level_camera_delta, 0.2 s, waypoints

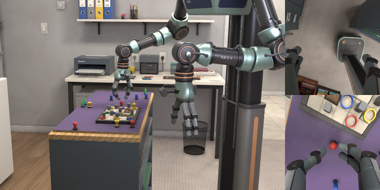R -103 397 1800, -3 100 -1, -92 -3 -40, 26, tips 0 -22 146, 12 21 147, -12 21 147. L 131 336 1087, 0 100 0, -30 0 96, 126, tips 0 75 145, 12 -74 147, -12 -74 147. Base. Camera 464, 0 21 98, 100 -1 0

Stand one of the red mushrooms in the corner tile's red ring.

R500513500500500500490t500505500i500495500m500494500 B500500500
